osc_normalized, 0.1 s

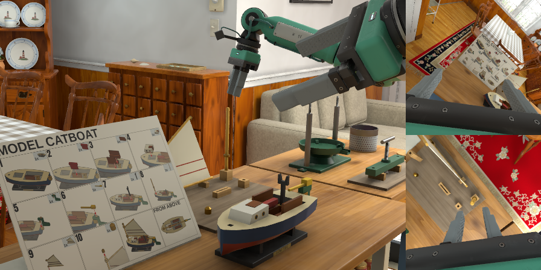R 667 -649 275, 25 15 -96, 51 -86 0, 33. L 466 317 450, 83 -36 -43, -17 -89 42, 110. Camera 450 995 527, 18 -96 -23, -98 -19 2

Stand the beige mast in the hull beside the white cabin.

[0.004, 0.003, -0.021, 0.000, 0.000, 0.000, 0.39, 0.000, 0.000, 0.000, 0.000, 0.000, 0.000, -1.00]
